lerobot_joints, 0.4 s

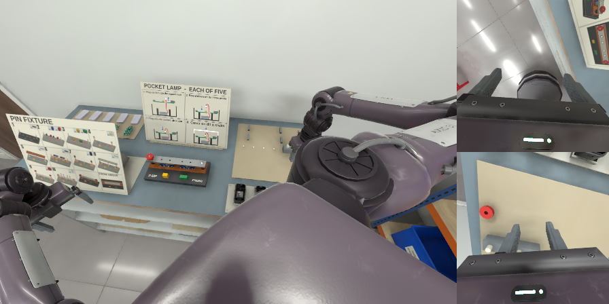R joints 85 124 -109 105 -66 -3 -72, 162 -584 84, 0 0 -100, 62 78 0, 46. L joints 40 -8 1 62 -30 -104 33, 621 128 106, 0 0 -100, 0 -100 0, 110. Torso joints 776. Base. Head -49 52. Camera 103 -60 680, 40 -47 -79, -76 -65 0
{"right_j1.pos": 84.9, "right_j2.pos": 124.4, "right_j3.pos": -109.3, "right_j4.pos": 105.4, "right_j5.pos": -66.2, "right_j6.pos": -3.2, "right_j7.pos": -71.7, "right_grip.pos": 42, "left_j1.pos": 39.5, "left_j2.pos": -7.7, "left_j3.pos": 1.2, "left_j4.pos": 62.2, "left_j5.pos": -29.9, "left_j6.pos": -103.6, "left_j7.pos": 33.2, "left_grip.pos": 100, "t1.pos": 776.1, "forward.pos": 0.0, "left.pos": 0.0, "turn_left.pos": 0.0, "pan.pos": -49.5, "tilt.pos": 51.7}

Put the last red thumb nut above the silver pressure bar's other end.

{"right_j1.pos": 81.8, "right_j2.pos": 127.3, "right_j3.pos": -113.6, "right_j4.pos": 93.9, "right_j5.pos": -59.2, "right_j6.pos": 2.8, "right_j7.pos": -95.8, "right_grip.pos": 42, "left_j1.pos": 39.5, "left_j2.pos": -7.6, "left_j3.pos": 1.1, "left_j4.pos": 61.8, "left_j5.pos": -29.9, "left_j6.pos": -103.1, "left_j7.pos": 33.3, "left_grip.pos": 100, "t1.pos": 778.8, "forward.pos": 0.1, "left.pos": 0.0, "turn_left.pos": 0.0, "pan.pos": -49.5, "tilt.pos": 51.7}
